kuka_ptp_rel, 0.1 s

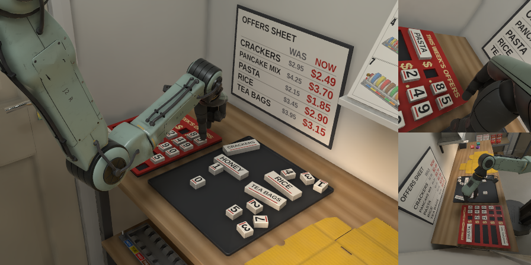R joints -30 12 96 16 -73 -24, 536 341 86, 1 2 -100, 59 81 2, 23, tips 19 26 149, 20 86 150, 8 52 89, -13 48 80. Torso joints 768. Camera 100 -685 775, 32 78 -53, 93 -36 2

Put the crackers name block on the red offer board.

PTP_REL {A1 -0.03, A2 -0.02, A3 0.14, A4 -0.03, A5 -0.10, A6 0.05}
GRIP(23.0)
SET_torso({t1 -8.8})
